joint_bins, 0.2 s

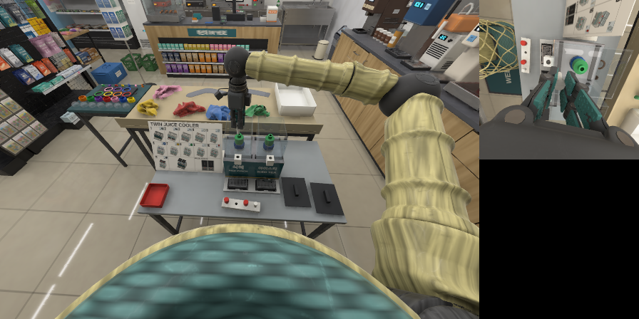R joints 99 28 91 105 -80 -93 0, 680 23 394, -1 0 -100, 97 -22 -1, 15. Torso joints 694. Base. Head 1 50. Camera 127 2 818, 64 2 -77, 3 -100 0

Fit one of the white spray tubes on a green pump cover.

123 123 125 108 122 130 113 18 129 128 128 128 128 128
